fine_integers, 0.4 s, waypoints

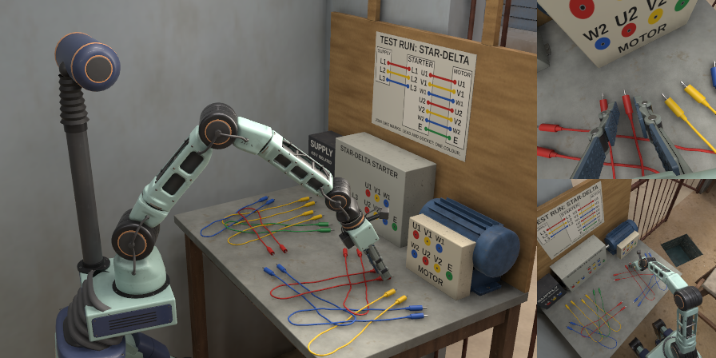R 660 -143 36, 49 0 -87, -3 -100 -1, 29. Base. Camera -121 -1508 949, 29 87 -38, 95 -32 -1
66010,-14266,3626,-30348,451,-7887,2860,0,0,0

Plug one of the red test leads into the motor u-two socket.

66033,-14263,2280,-30353,452,-7898,2860,-10,-12,0
